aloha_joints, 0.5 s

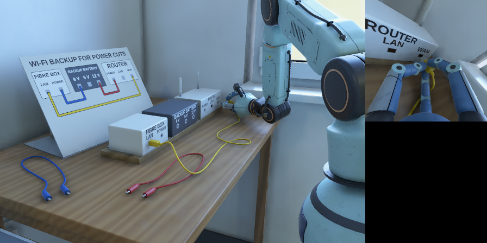R joints 58 54 106 155 75 -79, 395 -542 832, 83 -55 -11, -55 -83 6, 6, tips 0 -7 143, 13 4 145, -11 4 144. Torso joints 185. Base. Camera 3 685 1144, 41 -86 -29, -90 -43 0
[1.010, 0.948, 1.857, 2.703, 1.313, -1.387, 0.04, 0.000, -0.007, 0.143, 0.013, 0.004, 0.145, -0.011, 0.004, 0.144, 0.185, 0.000, 0.000, 0.000]

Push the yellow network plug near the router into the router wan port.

[0.957, 0.962, 1.830, 2.803, 1.292, -1.403, 0.14, 0.000, 0.012, 0.130, -0.020, -0.012, 0.119, 0.018, -0.011, 0.120, 0.185, 0.000, 0.000, 0.000]
